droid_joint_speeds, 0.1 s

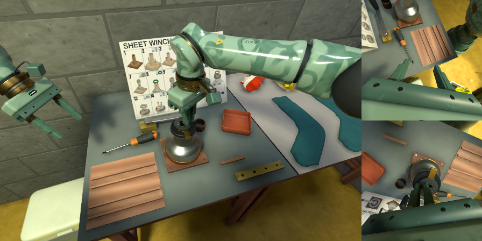R joints 106 5 -95 74 -117 105 163, 533 20 939, 0 0 -100, -80 60 0, 10. L joints 126 71 -124 93 -73 90 -116, 466 346 952, -10 -57 -82, -98 17 0, 63. Torso joints 260. Base. Head 6 46. Camera 180 8 1296, 69 7 -72, 10 -100 0

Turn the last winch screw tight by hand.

[0.02, -0.05, -0.03, -0.06, -0.01, 0.01, -0.05, 0.78, 0.00, 0.00, 0.00, -0.01, 0.00, 0.00, -0.01, 0.43, 0.000, 0.000, 0.000, 0.00, 0.00, 0.00]
